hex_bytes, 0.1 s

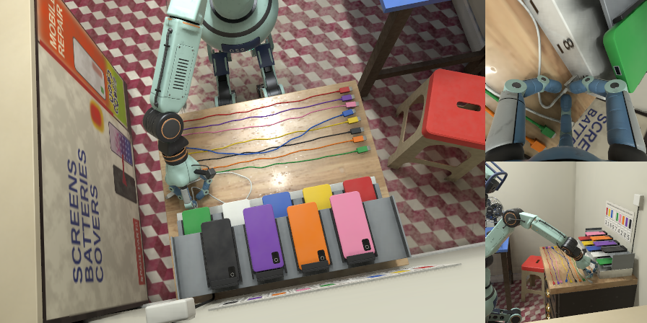R -206 1038 189, 16 79 -59, -80 -24 -55, 16, tips 0 -16 132, 13 7 132, -14 8 133. Base. Camera 1054, -7 96 28, 100 7 0

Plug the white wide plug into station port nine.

8107F575F8218017D0DFF800800800800800800800800800800800800
